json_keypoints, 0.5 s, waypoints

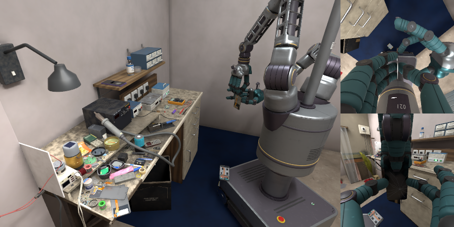R 500 6 811, 0 100 1, 100 0 0, 52, tips 0 -41 214, 37 125 232, 0 39 219, -37 124 232. L 498 17 876, 0 0 -100, 3 -100 0, 0, tips 0 15 231, 37 -11 233, 0 -10 235, -37 -10 234. Camera -701 1115 1503, 81 -34 -47, -39 -92 -1
{"right": {"points": [499.8, -114.0, 809.7, 463.8, 6.0, 811.0, 535.9, 6.0, 811.0], "thumb": [0.0, -41.3, 214.3], "index": [36.8, 125.2, 232.1], "middle": [0.0, 39.1, 219.5], "ring": [-36.8, 124.5, 232.3]}, "left": {"points": [497.7, 17.5, 996.3, 497.8, 7.0, 876.4, 497.2, 27.0, 876.3], "thumb": [0.0, 14.6, 231.4], "index": [36.8, -10.6, 233.2], "middle": [0.0, -10.1, 234.6], "ring": [-36.8, -10.4, 234.0]}}

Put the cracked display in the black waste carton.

{"right": {"points": [499.8, -114.2, 809.3, 456.6, 5.8, 810.9, 543.3, 5.7, 811.0], "thumb": [0.0, -50.9, 232.2], "index": [36.9, 161.1, 209.5], "middle": [0.0, 47.2, 233.5], "ring": [-36.9, 158.8, 211.5]}, "left": {"points": [497.7, 17.7, 996.6, 497.8, 7.0, 876.7, 497.3, 27.0, 876.5], "thumb": [0.0, -3.2, 223.4], "index": [36.9, -4.4, 230.9], "middle": [0.0, 0.0, 230.6], "ring": [-36.9, -2.0, 230.7]}}
